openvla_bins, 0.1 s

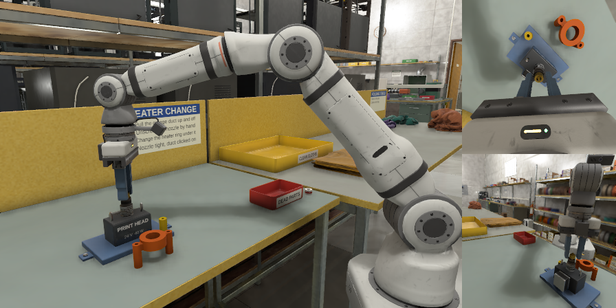R -240 86 707, 1 98 22, 6 22 -97, 28. Base. Camera 358, -1 -98 -22

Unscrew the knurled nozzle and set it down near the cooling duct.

128 128 128 128 128 128 0 128 128 128
